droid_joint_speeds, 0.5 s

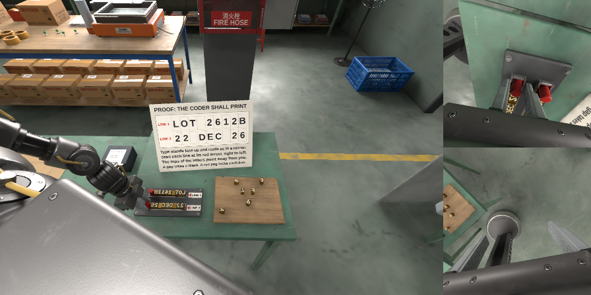R joints -35 145 34 124 -53 27 165, 441 -317 396, 0 0 -100, 0 -100 0, 110. L joints 52 83 -110 116 -22 -13 42, 262 440 34, 14 -28 -95, 90 44 0, 26. Torso joints 912. Base. Head 28 50. Camera 118 37 743, 57 30 -77, 47 -88 0

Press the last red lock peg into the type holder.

[0.00, 0.00, 0.00, 0.00, 0.00, 0.00, 0.00, 0.00, 0.04, 0.09, 0.04, 0.07, -0.08, 0.02, 0.01, 0.71, 0.000, 0.000, 0.000, 0.000, 0.00, 0.00]
